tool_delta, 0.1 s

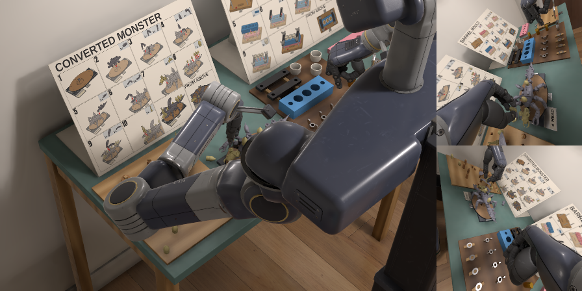R 324 1217 1347, 0 100 0, -99 0 14, 0, tips 21 44 80, 18 47 124, 6 43 74, -10 40 66, -22 39 59. L 49 1226 1178, -1 100 -1, -16 -1 -99, 5, tips 14 -36 124, 24 -55 126, 6 -56 125, -10 -41 59, -22 -41 54. Base. Camera 1345, 1 73 68, 100 -1 0

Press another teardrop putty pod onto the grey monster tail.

R500500500t500500500i500500500m500500500r500500500l501500500 L539446499501500506495t502494498i499503499m500501500r500500500l500501500 B500500500
